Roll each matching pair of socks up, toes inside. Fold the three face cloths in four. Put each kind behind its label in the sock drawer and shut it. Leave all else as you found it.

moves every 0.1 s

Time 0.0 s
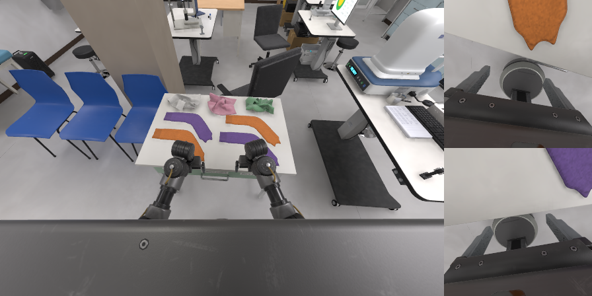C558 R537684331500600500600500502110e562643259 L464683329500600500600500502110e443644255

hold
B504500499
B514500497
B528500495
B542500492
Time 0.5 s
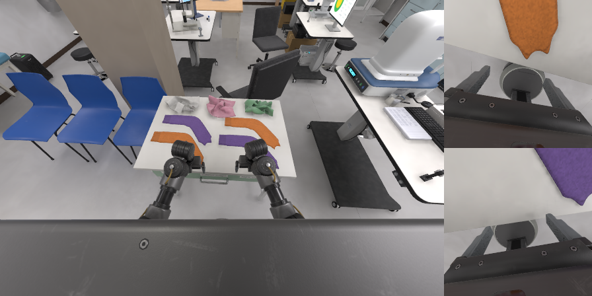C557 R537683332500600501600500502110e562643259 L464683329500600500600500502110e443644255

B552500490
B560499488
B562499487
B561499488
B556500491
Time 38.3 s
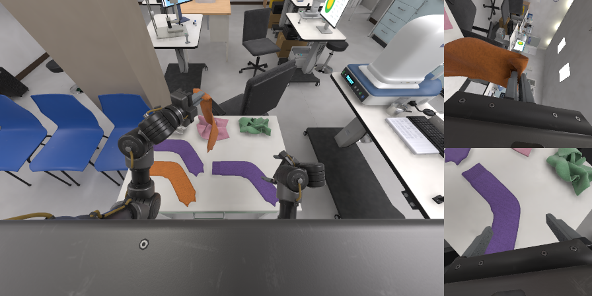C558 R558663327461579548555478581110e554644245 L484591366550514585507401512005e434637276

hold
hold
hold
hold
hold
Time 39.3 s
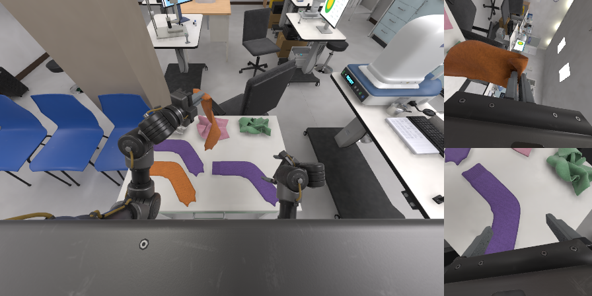C558 R558663327461579548555478581110e554644245 L484591366550514585507401512005e434637276

hold
hold
hold
hold
hold
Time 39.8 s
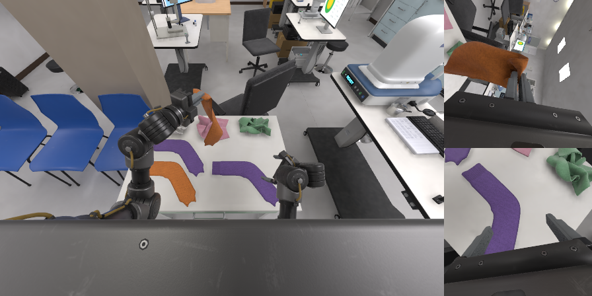C558 R558663327461579548555478581110e554644245 L484591366550514585507401512005e434637276

hold
hold
hold
hold
hold
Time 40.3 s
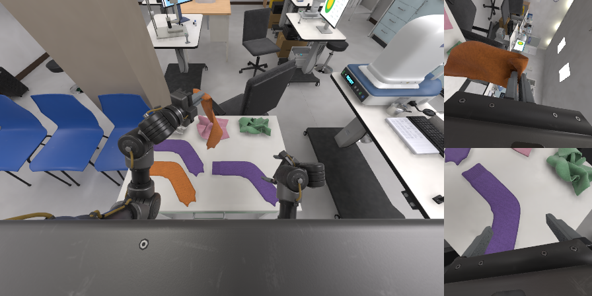C558 R558663327461579548555478581110e554644245 L484591366550514585507401512005e434637276

hold
hold
hold
hold
hold
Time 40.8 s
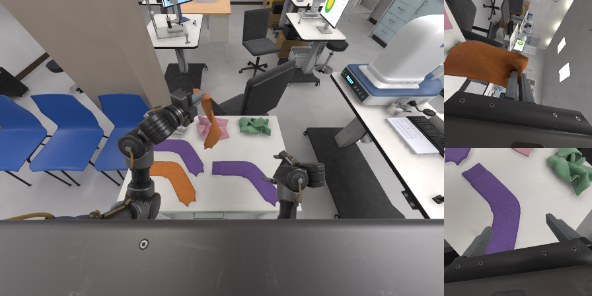C558 R558663327461579548555478581110e554644245 L484591366550514585507401512005e434637276

hold
hold
hold
hold
hold
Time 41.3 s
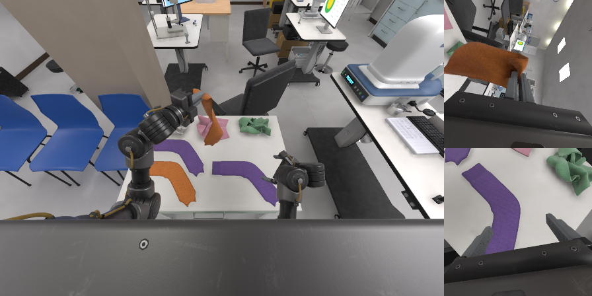C558 R558663327461579548555478581110e554644245 L484591366550514585507401512005e434637276

hold
hold
hold
hold
hold
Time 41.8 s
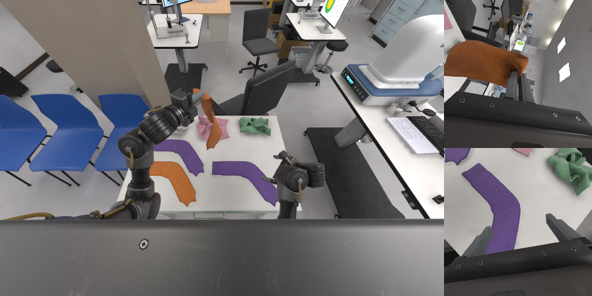C558 R558663327461579548555478581110e554644245 L484591366550514585507401512005e434637276

hold
hold
hold
hold
hold
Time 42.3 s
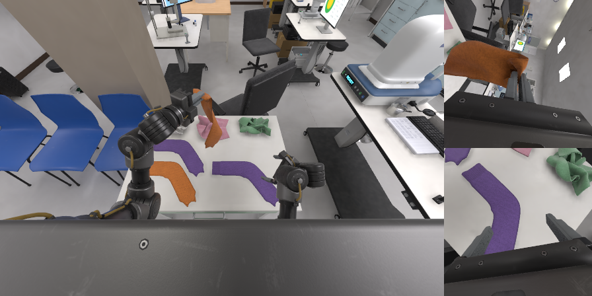C558 R558663327461579548555478581110e554644245 L484591366550514585507401512005e434637276

hold
hold
hold
hold
hold
hold
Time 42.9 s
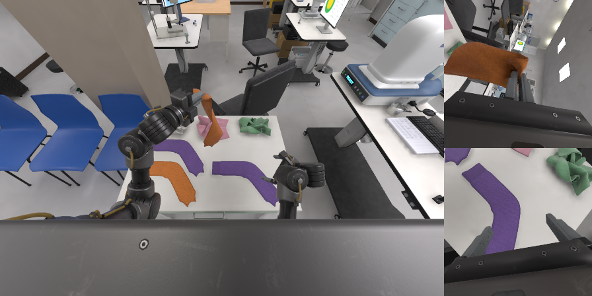C558 R558663327461579548555478581110e554644245 L484591366550514585507401512005e434637276

hold
hold
hold
hold
hold
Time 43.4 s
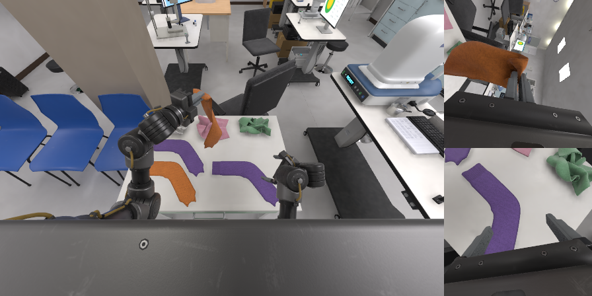C558 R558663327461579548555478581110e554644245 L484591366550514585507401512005e434637276

hold
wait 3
Le488499500
Le470496503
Le458492506
Le455489508
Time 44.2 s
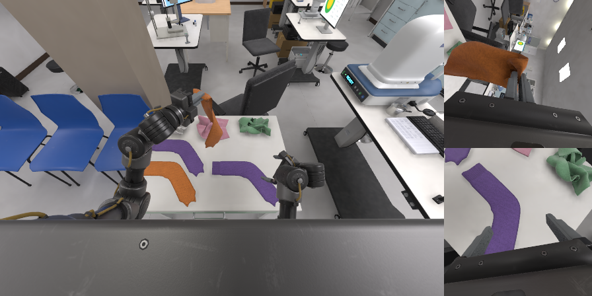C558 R558663327461579548555478581110e554644245 L484591366550514586507401512005e425636278

Le457486509
L500500500e459484510
L500500497501499500500e467486507
L500500487501498501500
L499501475502497502500
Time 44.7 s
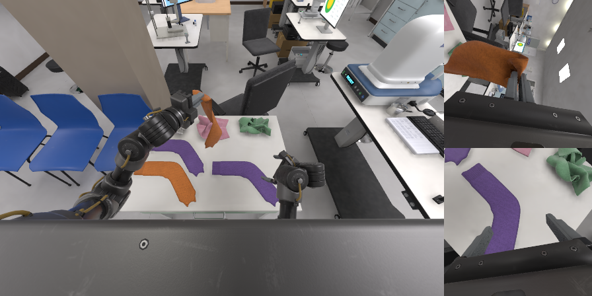C558 R558663327461579548555478581110e554644245 L484591363548514586507401512005e408629280

L499502463504496504500e533531453
L498505457506495505500e560540430
L495507459506493505500e579537416
L492510466506492505500e584525414
L489512476505492506500e572510425
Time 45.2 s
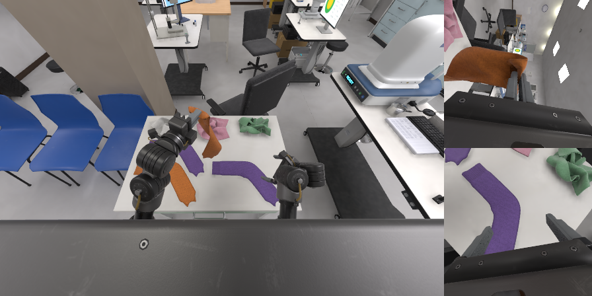C558 R558663327461579548555478581110e554644245 L482594345539510592515401504005e434645250

L487515486505493507500e554501440
L485519495503494509500e533497458
L483525501501495511500
L481531504500495512500
L479535505500495513500
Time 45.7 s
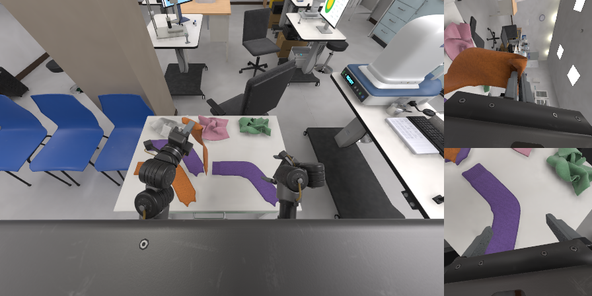C558 R558663327461579548555478581110e554644245 L474606343528513595532405503005e449644229

L477536505500495513500
L476535505499496513500
L476532505497498513500
L475530506495499514500
L474528506494500514500
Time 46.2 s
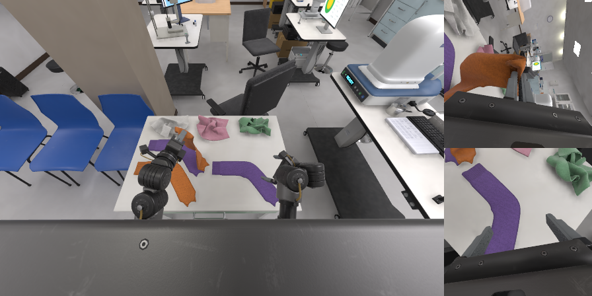C558 R558663327461579548555478581110e554644245 L462623346520523595553416509005e443644224

L473527505494500514500
L472526504494501514500
L471526504494501514500
L469525505494501514500
L469522505494500513500
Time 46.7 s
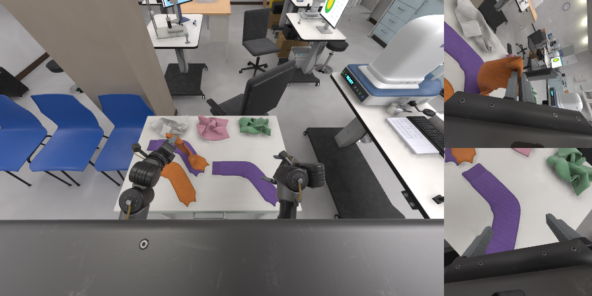C558 R558663327461579548555478581110e554644245 L448635348514537592571432516005e428644226

L474518504495500511500
L482512503496500507500
L491506502498500504500
hold
hold
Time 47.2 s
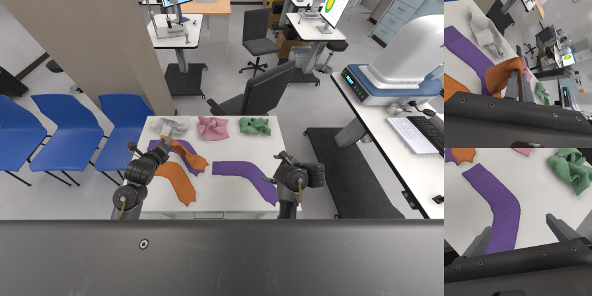C558 R558663327461579548555478581110e554644245 L441640349511542590577439519005e421643228

hold
hold
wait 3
L495504499497501503500
L490509497495502505500
L482514496491504509500
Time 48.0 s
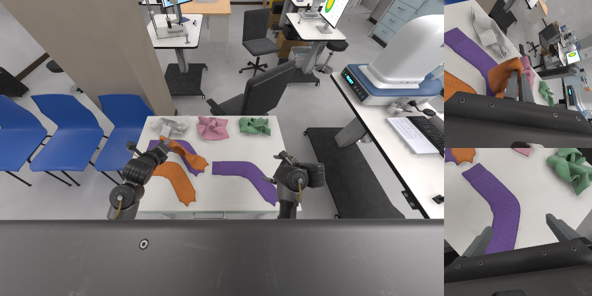C558 R558663327461579548555478581110e554644245 L439642348510546588580444520005e417642229

L478519495489505511500
L474521495488506512500
L474522495487506512500
L473522494487506512500
L472523494487506513500
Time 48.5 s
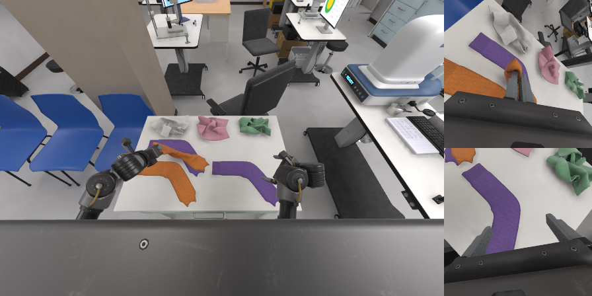C558 R558663327461579548555478581110e554644245 L426652346507565575591466521005e392633237

L472524493487506513500
L472523493487505513500
L472523493487506511500
L472524493486506509500
L472524493484506507500
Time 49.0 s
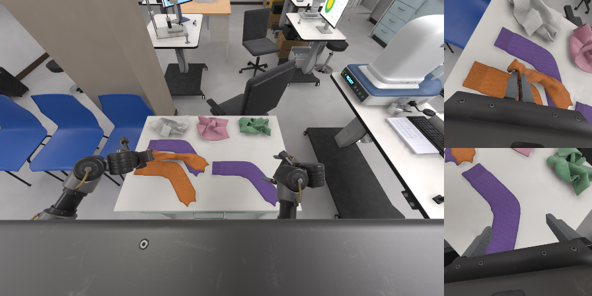C558 R558663327461579548555478581110e554644245 L412664342500581559598488517005e379623247

L473524492483506505500
L472524492482507503500e484479528
L472526491482507503500e480473527
L471525491482507503500e481471528
L472524491483506503500e486474527
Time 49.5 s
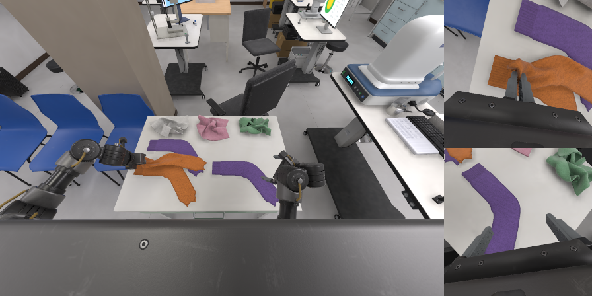C558 R558663327461579548555478581110e554644245 L399676338500595532600497508005e370612260

L477519493486505502500e491479523
L483515494490504502500e494484518
L491507497494502501500
hold
L500500500
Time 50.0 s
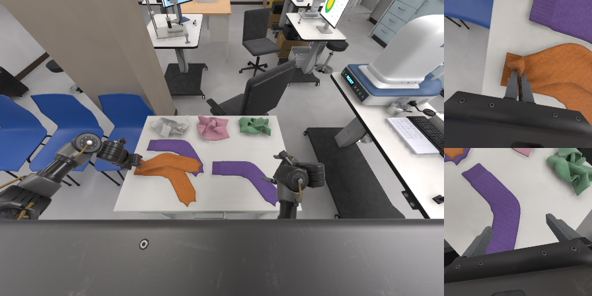C558 R558663327461579548555478581110e554644245 L393681336500598520600500503005e367605267

hold
L500500500
hold
L500501500
L500505500499500501500
L499509500497500501500
L499511501495501500500e505500511
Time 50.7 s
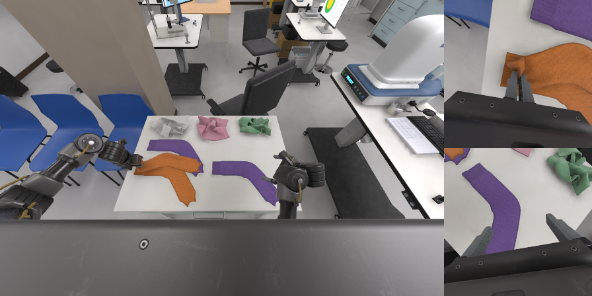C558 R558663327461579548555478581110e554644245 L393682336499598519600500504005e368606268

L499509501496501500518e504498511
hold
L500501500499500500540
L500499499499500500533
Le498496503
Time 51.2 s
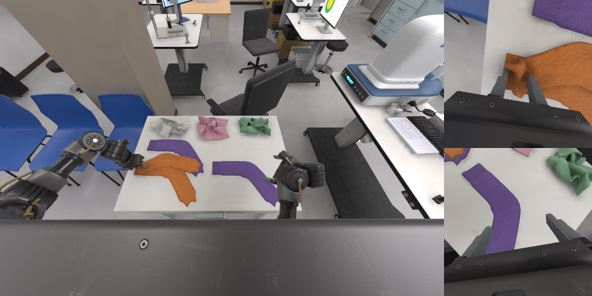C558 R558663327461579548555478581110e554644245 L392685336499599514600500503045e369606271

hold
L500500501500500500513
L500500500
hold
hold
hold
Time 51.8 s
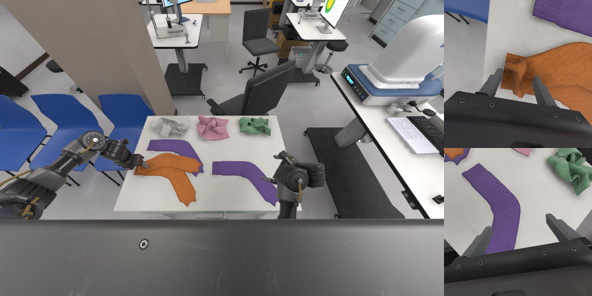C558 R558663327461579548555478581110e554644245 L392685336499599514600500503062e369605272

hold
L503500500501499498500
L504500500501499497500
L505501500500499496500
L504501500500500496500
L504500501500500497500
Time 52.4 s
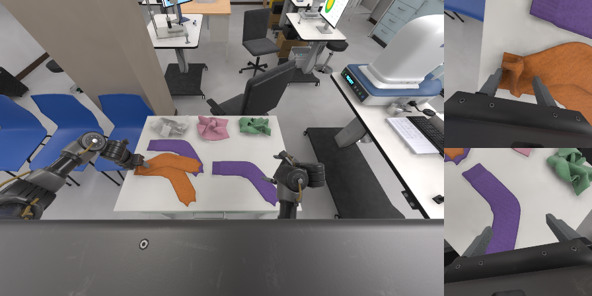C558 R558663327461579548555478581110e554644245 L394685336504599515600495504062e369605271

hold
hold
hold
L500500500
L500502499
L500504499500500499500
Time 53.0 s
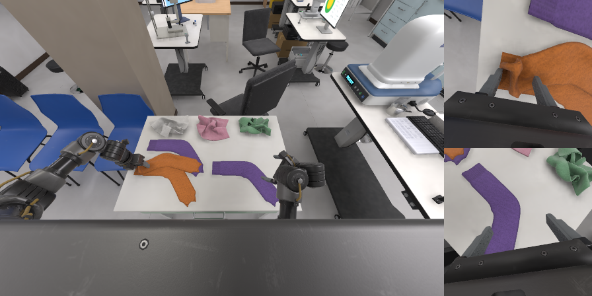C558 R558663327461579548555478581110e554644245 L394686336505599515600494504062e369605271

L500505500
L500504500
L500504499
L499504499
L500505500
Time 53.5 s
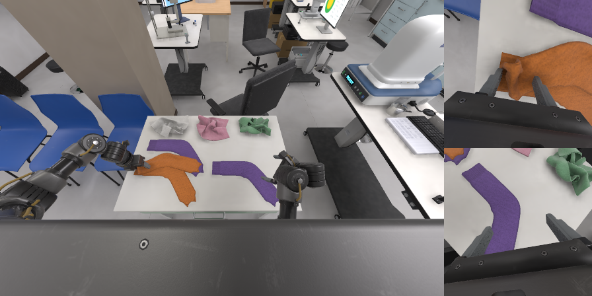C558 R558663327461579548555478581110e554644245 L394688336506599515600493504062e369606270

L500505500
L500500500
hold
hold
hold
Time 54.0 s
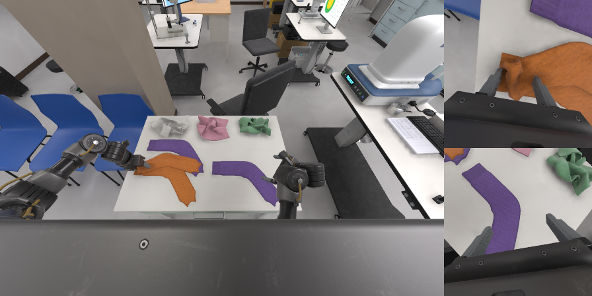C558 R558663327461579548555478581110e554644245 L394688336506599515600494504062e369606270

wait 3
L500501500
L500502500
hold
hold
L500503500
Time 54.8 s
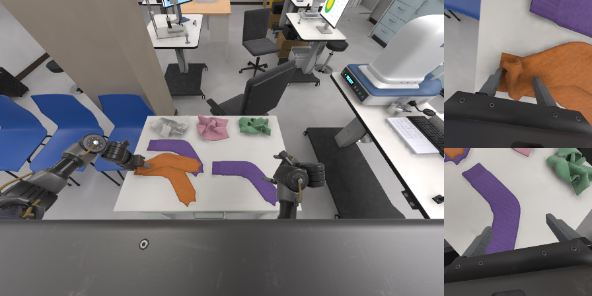C558 R558663327461579548555478581110e554644245 L394688337506599515600494504062e369606271

L500503500500500500492
hold
hold
hold
L501503500500501499492
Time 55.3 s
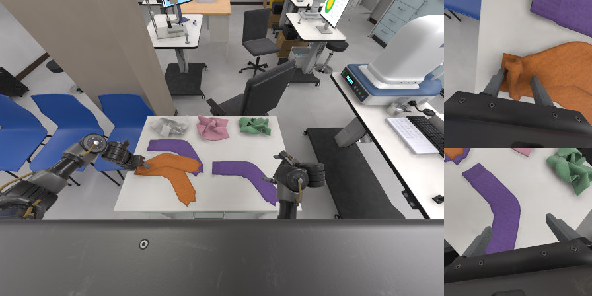C558 R558663327461579548555478581110e554644245 L394688337505599515600494504054e369606271

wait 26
L501504500
L501503500
hold
hold
hold
hold
hold
hold
hold
hold
hold
hold
hold
hold
hold
hold
hold
hold
hold
hold
hold
hold
hold
L501503500500500499491
hold
hold
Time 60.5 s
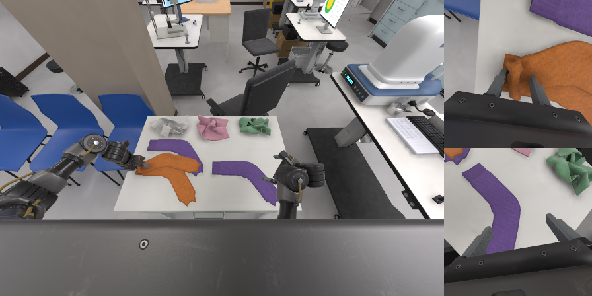C558 R558663327461579548555478581110e554644245 L394688337505599515600494503040e369606271

hold
hold
hold
L500503500500500499492
hold
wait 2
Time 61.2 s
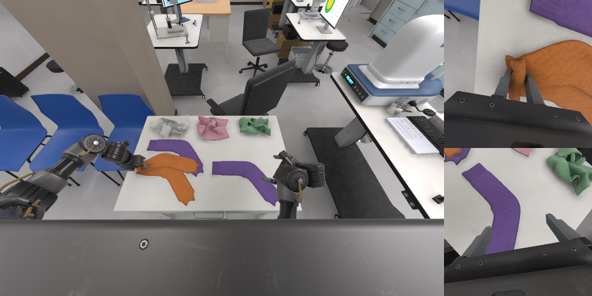C558 R558663327461579548555478581110e554644245 L394688337506599515600494503030e369606271

L500503500500500500492
hold
L501503500500500500491
hold
L500503499499500500494
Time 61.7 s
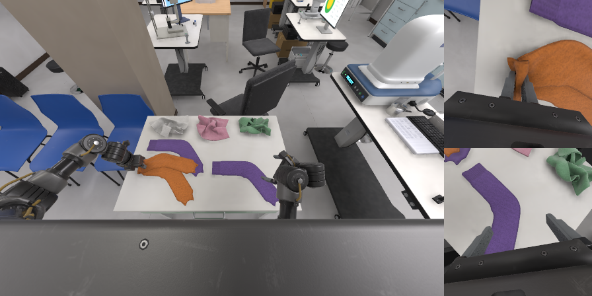C558 R558663327461579548555478581110e554644245 L394688337506599515600494503014e369606271

hold
L500503500500500500495
L500503500500500500495
hold
hold
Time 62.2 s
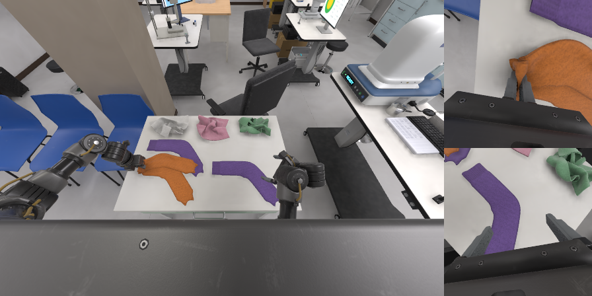C558 R558663327461579548555478581110e554644245 L394688337506599515600494504007e369606271

hold
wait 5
L503495500500500498500
L507489500501500496500
L511479502502500494500
L514472502502499492500e490487499
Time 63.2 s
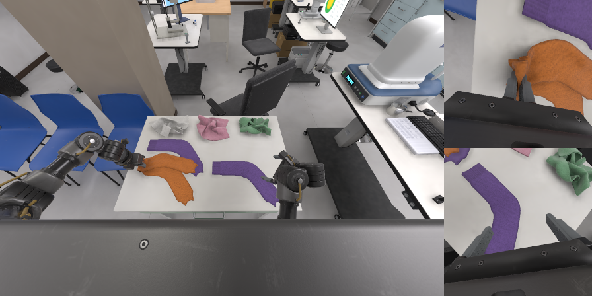C558 R558663327461579548555478581110e554644245 L397684336510598516599489504007e368605270

L516467503502499491500e486479501
L517467502502499491500e484475502
L518467502502500490500
L518468503502499490500
L519469503502499490500e491485500
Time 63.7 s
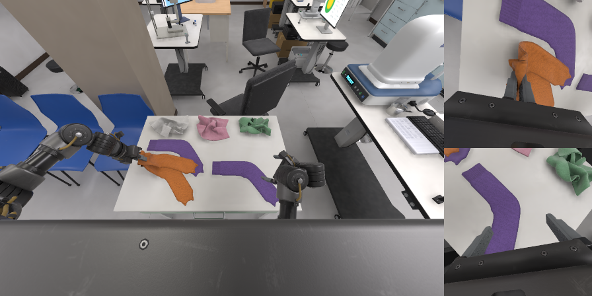C558 R558663327461579548555478581110e554644245 L406667338526594521596472505007e362596270

L520469504502499491500e491483501
L520469504502500492500
L520471504502500494500
L521472504501500495500e497489507
L522472504501499495500e498488509
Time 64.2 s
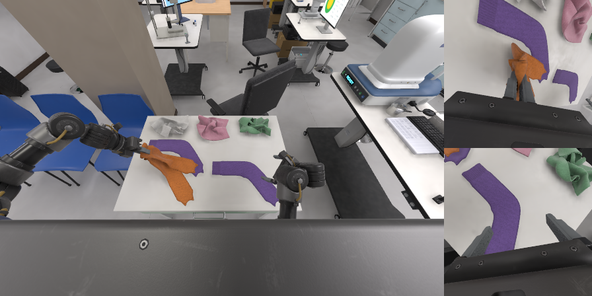C558 R558663327461579548555478581110e554644245 L416652340536590524592462504007e359590272

L523471505501499495500e499490509
L524472505502499495500e501493509
L525473505502500495500e501490511
L525473505502500494500e502490512
L525473505501500494500e503492512
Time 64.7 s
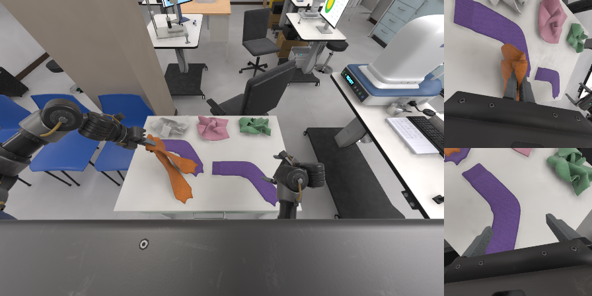C558 R558663327461579548555478581110e554644245 L427638343543586527589454504007e359584277

L525474506501499495500e503492513
L525473506502499495500e504489515
L524473506502499495500e504490514
L524473506501500495500
L523473507501500495500
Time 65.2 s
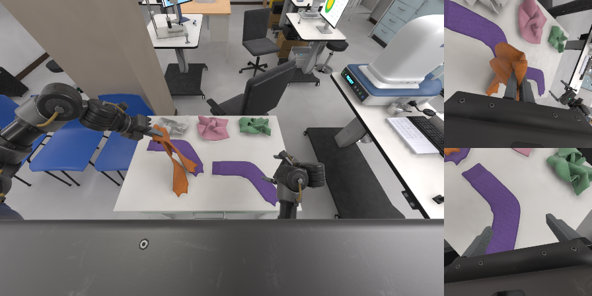C558 R558663327461579548555478581110e554644245 L439625346549582530585447504007e362580284

L523473508501500495500e506489516
L522473508501499495500e506485516
L523473508501500496500
L523472508501500496500
L522473509501500495500e509486517
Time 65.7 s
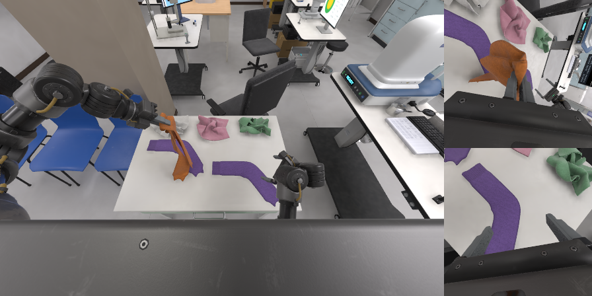C558 R558663327461579548555478581110e554644245 L450612350555577531581441504007e366575293

L522473510501499495500e509484517
L522473511501499495500e510486517
L522473511501499496500
L522473511501500496500
L522474511501500496500
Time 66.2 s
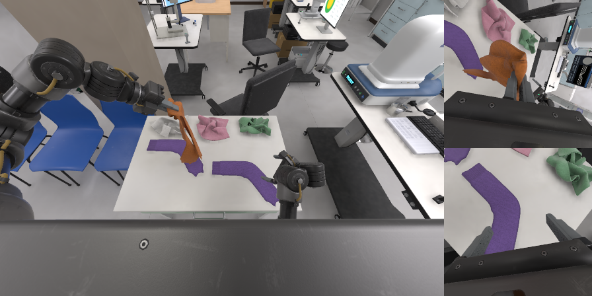C558 R558663327461579548555478581110e554644245 L461598356560573533576436503007e371569302

L518478510500500496500
L513484507500499497500
L506491503
L502496501501500499500
L500499500
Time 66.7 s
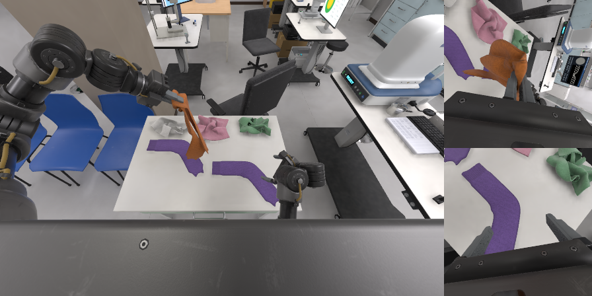C558 R558663327461579548555478581110e554644245 L466592358562571534574433503007e375566306

hold
hold
hold
hold
hold
